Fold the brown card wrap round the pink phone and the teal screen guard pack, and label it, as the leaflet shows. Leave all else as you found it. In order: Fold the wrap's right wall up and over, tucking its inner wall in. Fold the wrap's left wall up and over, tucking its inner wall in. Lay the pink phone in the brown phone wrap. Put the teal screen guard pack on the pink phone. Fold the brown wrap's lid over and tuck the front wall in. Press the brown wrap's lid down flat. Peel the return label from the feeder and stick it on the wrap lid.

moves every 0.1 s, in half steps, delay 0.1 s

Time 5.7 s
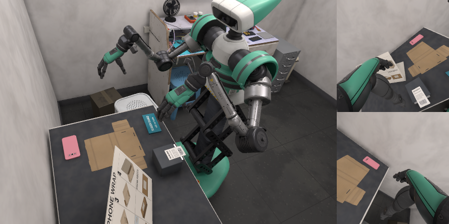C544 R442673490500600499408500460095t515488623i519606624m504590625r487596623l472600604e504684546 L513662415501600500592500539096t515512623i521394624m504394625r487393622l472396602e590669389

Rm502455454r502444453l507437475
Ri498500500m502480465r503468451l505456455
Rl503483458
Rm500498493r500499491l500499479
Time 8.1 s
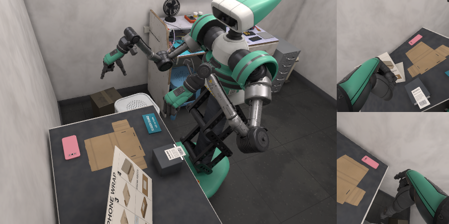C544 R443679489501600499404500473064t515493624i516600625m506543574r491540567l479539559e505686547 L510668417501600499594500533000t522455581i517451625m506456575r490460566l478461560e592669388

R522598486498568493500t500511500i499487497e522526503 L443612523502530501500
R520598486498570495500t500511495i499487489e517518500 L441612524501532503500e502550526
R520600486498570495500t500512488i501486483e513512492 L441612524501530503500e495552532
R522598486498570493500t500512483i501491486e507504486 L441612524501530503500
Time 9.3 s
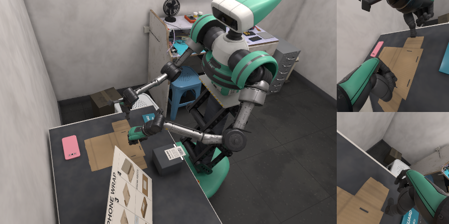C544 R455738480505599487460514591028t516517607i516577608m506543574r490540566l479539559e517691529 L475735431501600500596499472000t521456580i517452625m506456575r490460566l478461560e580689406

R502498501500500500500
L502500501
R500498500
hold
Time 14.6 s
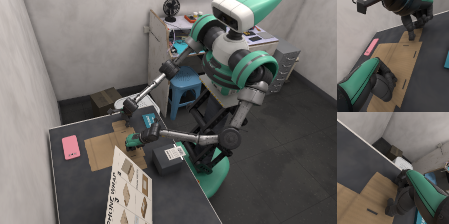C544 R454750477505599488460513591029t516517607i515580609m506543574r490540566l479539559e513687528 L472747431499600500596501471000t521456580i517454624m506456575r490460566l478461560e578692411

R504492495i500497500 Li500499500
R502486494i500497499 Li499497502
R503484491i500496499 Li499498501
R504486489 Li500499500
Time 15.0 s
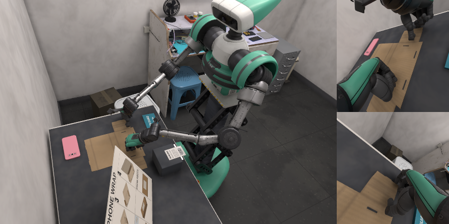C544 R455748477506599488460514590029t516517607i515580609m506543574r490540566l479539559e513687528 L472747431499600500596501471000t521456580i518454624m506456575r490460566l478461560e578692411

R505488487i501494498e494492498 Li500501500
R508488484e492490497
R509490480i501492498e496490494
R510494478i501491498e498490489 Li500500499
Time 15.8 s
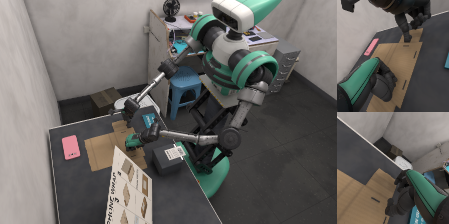C544 R458745471506599487459514590027t516517607i516576608m506543574r490540566l479539559e511684525 L472747431499600500596501471000t521456580i518454623m506456575r490460566l478461560e578692411

R486496527 Li500500499
R484500535
R487506531 Li499498501
R490512522 Li500504499
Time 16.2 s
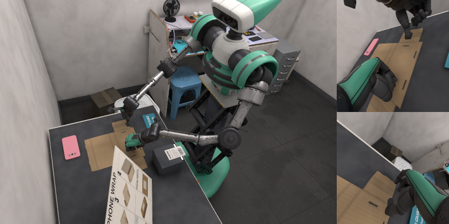C544 R455745476506599487459514590028t516517607i516577607m506543574r490540566l479539559e510685530 L472747431499600500596501471000t521456580i518454623m506456575r490460566l478461560e578692411

R493518514 Li500501500
R495522509 Li500503499
R499522504 Li501505498
R500514500
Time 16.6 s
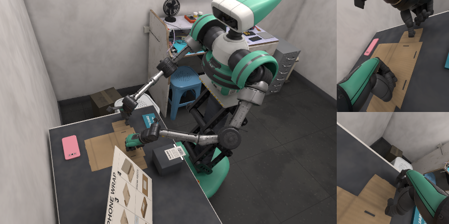C544 R454749479506599488459514590028t516517607i516577607m506543574r490540566l479539559e510686531 L472747431499600500596501471000t521456580i518455623m506456575r490460566l478461560e578692411

R500504500 Li501506498
R500500500 Li501506497
hold
Li501504498
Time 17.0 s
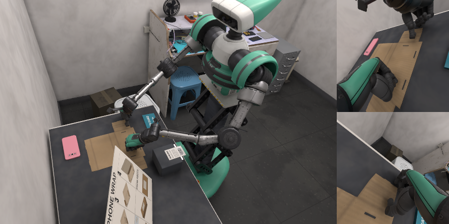C544 R454750479506599487459514590028t516517607i516577607m506543574r490540566l479539559e511686531 L472748431500600500596500471000t521456580i519461621m506456575r490460566l478461560e578692411

R502502501
R504506499 Li500500501
R506504496 Li500501500
R506502489
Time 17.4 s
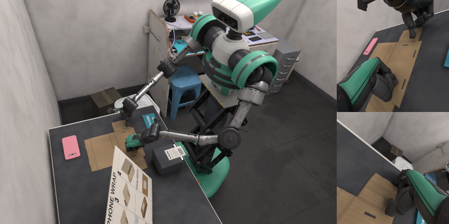C544 R454750479506599488459514590028t516517607i516577607m506543574r490540566l479539559e511686531 L472748431500600500596500471000t521456580i519463620m506456575r490460566l478461560e578692411

R507502486 Li500500499
R505502487 Li499499500
R503502491
Li498494503
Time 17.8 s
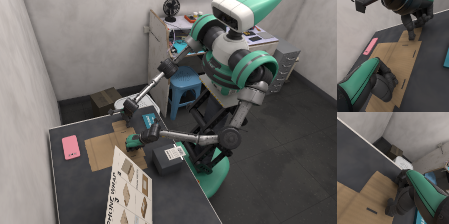C544 R455750477506599488460513590029t516517607i516579607m506543574r490540566l479539559e511686529 L472748431500600500596500471000t521456580i519464619m506456575r490460566l478461560e578692411

R504500495i500497501
R502498494
R501498496i500495501 Li498493503
R501496496i500494500
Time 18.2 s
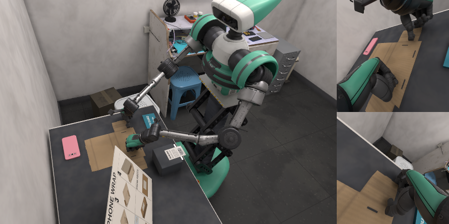C544 R455750477506599488459513590030t516517607i516580608m506543574r490540566l479539559e511686529 L472748431500600500596500471000t521456580i519463619m506456575r490460566l478461560e578692411

Li497492503
Ri500493499 Li497492504
Ri501493498
hold
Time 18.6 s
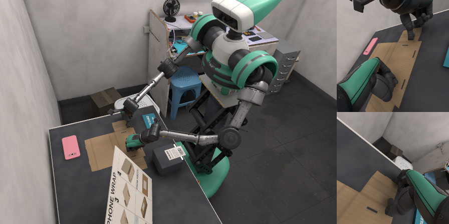C544 R455749477506599488460514590029t516517607i515579609m506543574r490540566l479539559e511686529 L472748431500600500596500471000t521456580i519462620m506456575r490460566l478461560e578692411

R502498494i501493497 Li497492503
R503496492i501493497
R503492491i501493497 Li497492503
R503490491 Li497492503
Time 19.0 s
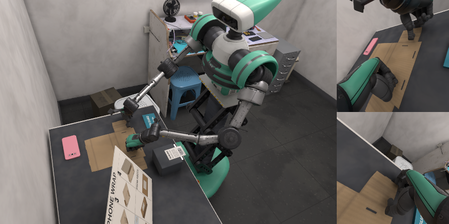C544 R456749477506599488460513590028t516517607i516578608m506543574r490540566l479539559e511686529 L472748431500600500596500471000t521456580i519461620m506456575r490460566l478461560e578692411

R504490489i501493498
R503490492i500500501
R502490494i499504502
hold
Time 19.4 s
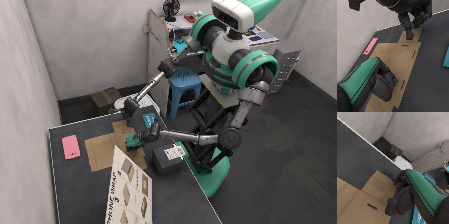C544 R457747475506599488459514590026t516517607i517573606m506543574r490540566l479539559e511685528 L472748431500600500596500471000t521456580i519460621m506456575r490460566l478461560e578692411

Ri499503501 Li498494503
Li498495502
Ri500501500
L501504498i498495502
L500490494i498496502
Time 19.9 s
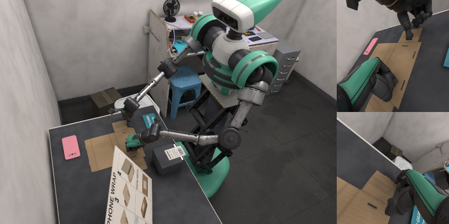C544 R457746475506599487459514590028t516517607i516577608m506543574r490540566l479539559e511685528 L472748431500600500596500471000t521456580i519460620m506456575r490460566l478461560e578692411

L498474487
L491468476500490500500i499498501
L488474468500480500500i499497502
L481484462500472500500
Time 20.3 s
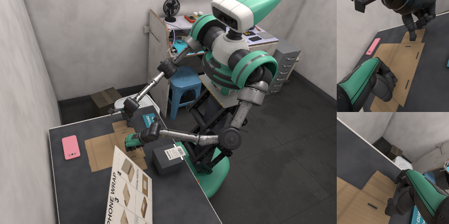C544 R456746475506599487459514590028t516517607i516577608m506543574r490540566l479539559e511685528 L471743427500600500597500476000t521456580i518455623m506456575r490460566l478461560e578690409

R500500500 L476490458500466500500
L474496453500466500500i500499500
R499498502 L475500451498466499500
R492496518498500499500 L477502450497472501500
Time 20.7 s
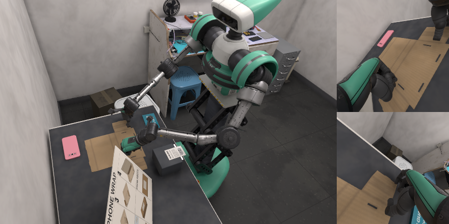C544 R456746475506599487459514590028t516517607i516577608m506543574r490540566l479539559e511685528 L466742418500600501600500500000t521456580i517453624m506456575r490460566l478461560e575690411

R485494537494500498500 L481506451499480502500i500501500
R480492546494500498500 L485512457i500502500
R480492546494500498500 L490516469i500501500
R481492544494502498500 L495522479i500499500
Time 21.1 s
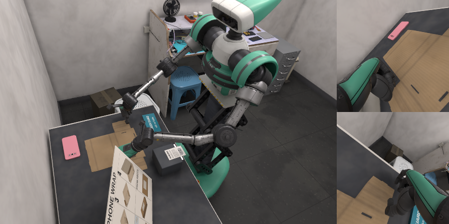C544 R453745482507599484459517590028t516517607i516577608m506543574r490540566l479539559e510688538 L462744408500600500599500512000t521456580i517453624m506456575r490460566l478461560e571688412

R481492544495502496500e489502545 L498524489
R480492546495500496500 L494516504
R480492546494500498500 L491504520
R480494546494500498500 L488498530i500498501
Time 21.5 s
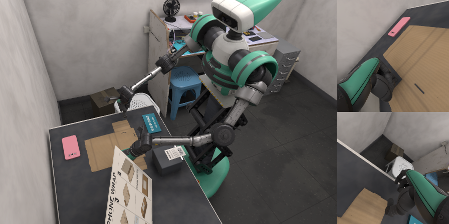C544 R449743491509598480460522589028t516517607i516577608m506543574r490540566l479539559e508689547 L461747407500600500599500512000t521456580i518454624m506456575r490460566l478461560e569689413

R481492544494500498500 L486500533
R482492545495500496500 L485500537
R481492542495502496500 L484500541
R487496525 L481498542
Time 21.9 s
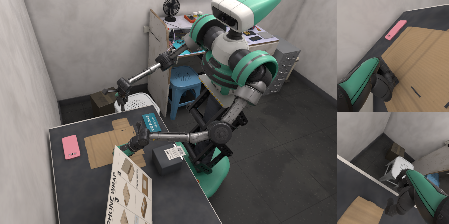C544 R445742501511596476461526588028t516517607i516577608m506543574r490540566l479539559e507689555 L458747414500600500599500512000t521456580i518452624m506456575r490460566l478461560e566689417

L481500542
R502500501 L482500540
L482500538
L484500539i499499500
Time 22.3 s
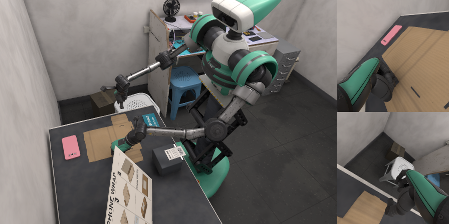C544 R444742503511596475462527588028t516517607i516577608m506543574r490540566l479539559e507689556 L454747423500600500599500512000t521456580i518453624m506456575r490460566l478461560e562689422

L485500537
L487500531
L489498526
L495498515
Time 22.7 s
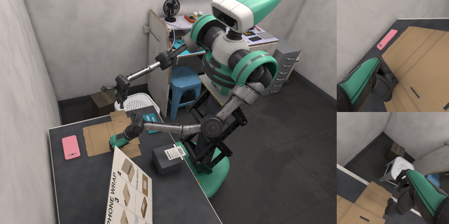C544 R444742503511596475462527588028t516517607i516577608m506543574r490540566l479539559e507689555 L451747431500600500599500511000t521456580i517454624m506456575r490460566l478461560e560689426

Li500498501
L500500500
hold
L500496500
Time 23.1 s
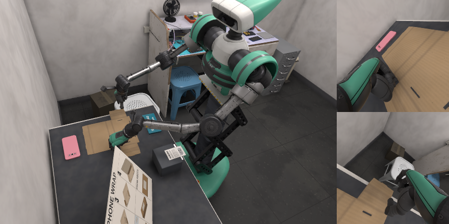C544 R444742503511596475462527588028t516517607i516577608m506543574r490540566l479539559e507689555 L450747432500600500599500511000t521456580i518453624m506456575r490460566l478461560e559689426

L508486503
L516474508500504500500
L526474524500516500500
R500500500 L535482540501530498500e526504475
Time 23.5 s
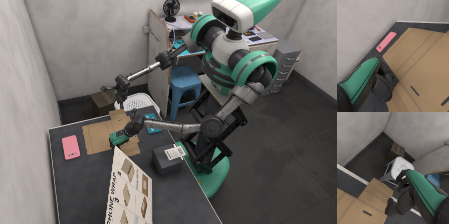C544 R444742503511596475462527588028t516517607i516577608m506543574r490540566l479539559e507689555 L453744433499600500600501509000t521456580i518452625m506456575r490460566l478461560e563691423

R504512499 L541492554501538498500
R508526496500502500500 L542500561500538500500
R510532497 L539508558500536500500
R508528496500502500500 L532514549501532498500
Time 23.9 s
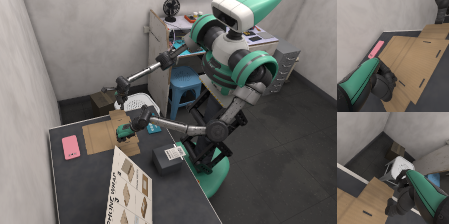C544 R445745503511596475463527589028t516517607i516577608m506543574r490540566l479539559e508690555 L461743445499600499598501483000t521456580i518452625m506456575r490460566l478461560e568692420

R505526498 L522520535503522499500
R503522499 L514522522
R501512498 L507522511
L502520505500500500500
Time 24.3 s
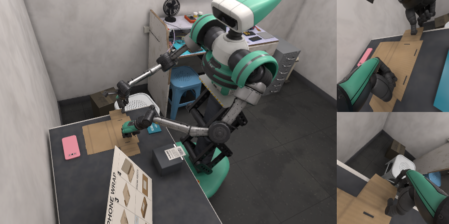C544 R446751502511596475463527589028t516517607i516577608m506543574r490540566l479539559e509691553 L465747451500600500595500470000t521456580i518452625m506456575r490460566l478461560e570694420

R500500500 L502516501
L504516501i499498501
hold
Li499497501
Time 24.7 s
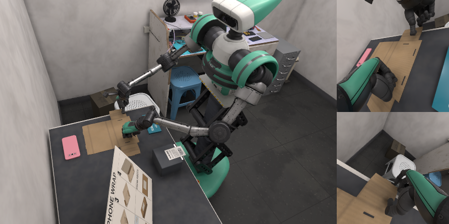C544 R446751502511596475463527589028t516517607i516577608m506543574r490540566l479539559e509691553 L465747452499600500595501470000t521456580i518455624m506456575r490460566l478461560e570694421

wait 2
R498500499 Li499495502
hold
Li499494502
hold
R498500499
Li499493502
R499498496
R503498491
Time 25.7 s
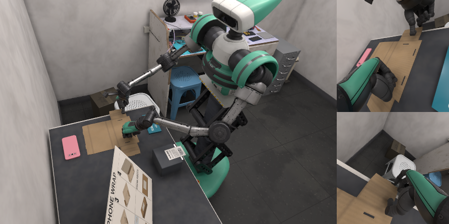C544 R446751502511596475463527589028t516517607i516577608m506543574r490540566l479539559e509691553 L465747452499600500595501470000t521456580i518454624m506456575r490460566l478461560e570694421

R504496489
R504494489502502501500 Li498492502
R503490491505502504500
R503488491507500505500
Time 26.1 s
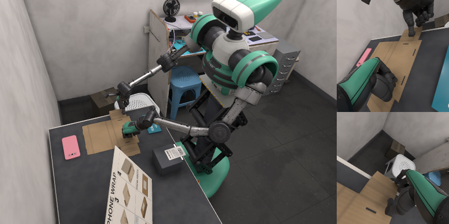C544 R447749500509597476464525590029t516517607i516578608m506543574r490540566l479539559e509691552 L465747452499600500595501470000t521456580i518454624m506456575r490460566l478461560e570694421

R504486489509498503500
R505486485511500504500 Li498491503
R506488483509500503500i500496499
R507492481508500503500 Li498490503
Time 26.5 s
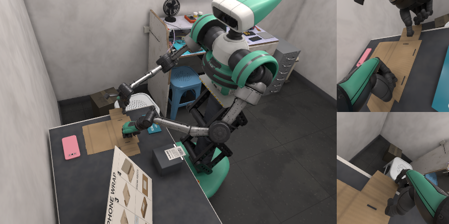C544 R448746498506598484463517591030t516517607i516581608m506543574r490540566l479539559e509690549 L465747452499600500595501470000t521456580i517454624m506456575r490460566l478461560e570694421

R507494479506500502500i501493499
R508498477504498501500i501493499 Li498490503
R508502475i501492499e497494484
R508504477501500498500 Li498491502
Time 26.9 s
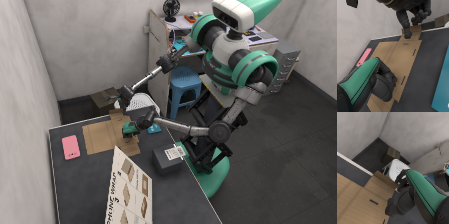C544 R449745494505599487462514592028t516517607i516576607m506543574r490540566l479539559e508689545 L465747452499600500595501470000t521456580i517453624m506456575r490460566l478461560e570694421

R505504485i500496500
R503502492500500500500 Li498491503
R499502497i500499501
Li497486504
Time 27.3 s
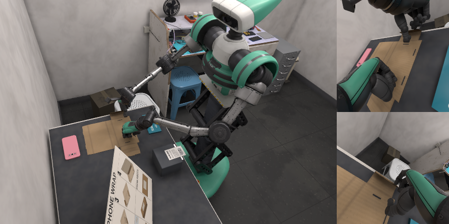C544 R450745492505599487463514592026t516517607i517574607m506543574r490540566l479539559e508689543 L465747452499600500595501470000t521456580i517453624m506456575r490460566l478461560e570694421

Ri500501501 Li498488504
Ri500501500 Li498489503
R497502503 Li498491503
R492498516i499501500 Li498491502
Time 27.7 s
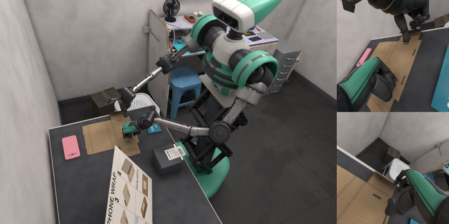C544 R450745492505599487462514592027t516517607i516575608m506543574r490540566l479539559e508689544 L465747452499600500595501470000t521456580i517453624m506456575r490460566l478461560e570694420

R485496531
R484498535 Li498489503
R485504531i500501500 Li498491503
R488512523 Li498486504
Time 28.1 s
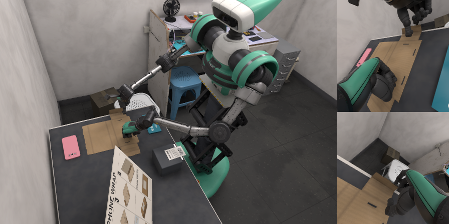C544 R448745499505599487462514592028t516517607i516576608m506543574r490540566l479539559e508689549 L465747452499600500595501470000t521456580i517453624m506456575r490460566l478461560e570694421

R492518516 Li498489503
R495524509 Li498491502
R497524503
R497516501
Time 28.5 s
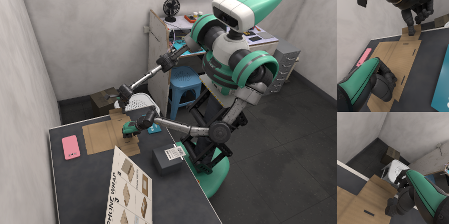C544 R447749501505599487463514592028t516517607i516577608m506543574r490540566l479539559e509690549 L465747452499600500595501470000t521456580i517453624m506456575r490460566l478461560e570694421

L502516501
R498502499
hold
Li498489503
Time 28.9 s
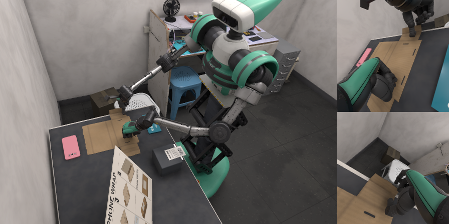C544 R447750502505599487463514592028t516517607i516577608m506543574r490540566l479539559e509690549 L465747452499600500595501470000t521456580i517454624m506456575r490460566l478461560e570694421

Ri500499500m501500501
R499502497502500501500t501506500i501495500 Li498488503
R499502496
R499502496504500501500i501495500
R499502496506500502500i500495500m499500500
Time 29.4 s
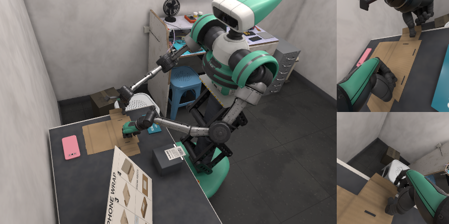C544 R447750501504599488462513592021t517522607i517572608m507543575r490540566l479539559e509690548 L465747452499600500595501470000t521456580i517453624m506456575r490460566l478461560e570694420

R499500496506500502500i500495500
R499500496504500501500t500499500i500495500 Li498488503
R499498496506500502500t500496500i501495500
R501498496506500502500i501495500
